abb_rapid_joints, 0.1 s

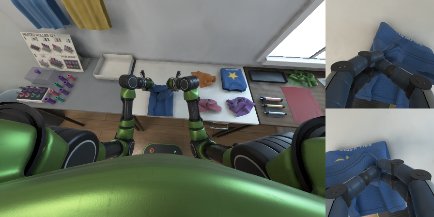R joints -17 4 121 28 -82 120, 538 -45 960, 41 0 -91, -22 -97 -10, 0, tips 0 -9 146, 12 7 147, -12 6 148. L joints -5 1 125 36 -88 111, 530 123 959, 40 0 -91, 22 -97 9, 0, tips 0 2 143, 12 -3 147, -12 0 146. Torso joints 617. Base. Head 3 66. Camera 88 3 1600, 41 2 -91, 5 -100 0
T_ROB_R: MoveAbsJ [-17.1,4.4,121.0,27.7,-82.1,119.7], vmax, fine, tool0;
T_ROB_R: g_MoveTo 0.0;
T_ROB_R: Set_thumb [0.0,-8.7,145.6];
T_ROB_R: Set_index [11.5,6.6,147.3];
T_ROB_R: Set_middle [-11.5,6.4,147.5];
T_ROB_L: MoveAbsJ [-5.0,1.4,124.6,35.6,-88.3,111.4], vmax, fine, tool0;
T_ROB_L: g_MoveTo 0.0;
T_ROB_L: Set_thumb [0.0,1.7,142.7];
T_ROB_L: Set_index [11.5,-3.2,146.6];
T_ROB_L: Set_middle [-11.5,-0.3,145.5];
Set_torso [617.4];
Set_base [0.0,0.0,0.0];
Set_head [2.8,65.9];

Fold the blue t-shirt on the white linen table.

T_ROB_R: MoveAbsJ [-17.0,4.6,120.6,27.8,-82.1,119.6], vmax, fine, tool0;
T_ROB_R: Set_thumb [0.0,17.9,130.2];
T_ROB_R: Set_index [11.5,-14.4,136.3];
T_ROB_R: Set_middle [-11.5,-15.9,135.9];
T_ROB_L: MoveAbsJ [-4.9,1.6,124.2,35.6,-88.2,111.4], vmax, fine, tool0;
T_ROB_L: Set_thumb [0.0,-16.8,131.1];
T_ROB_L: Set_index [11.5,16.1,136.1];
T_ROB_L: Set_middle [-11.5,16.6,136.0];
Set_base [-27.2,0.0,0.0];
